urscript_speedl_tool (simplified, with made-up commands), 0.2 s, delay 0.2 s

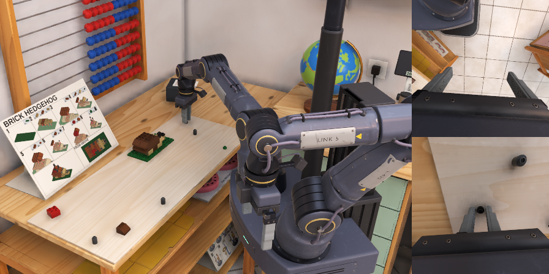R -70 991 1876, 0 100 0, -48 0 -88, 21. L 119 683 805, 0 100 0, 26 0 -97, 110. Base. Camera 1021, 1 50 87, 100 -1 0

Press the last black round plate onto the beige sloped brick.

right: speedl(in_tool([-0.001, -0.001, 0.002, 0.00, 0.00, 0.00]), a=5)
right: rq_move(248)
left: speedl(in_tool([0.000, 0.000, 0.000, 0.00, 0.00, 0.00]), a=5)
left: rq_move(0)
set_base([0.000, 0.000, 0.00])
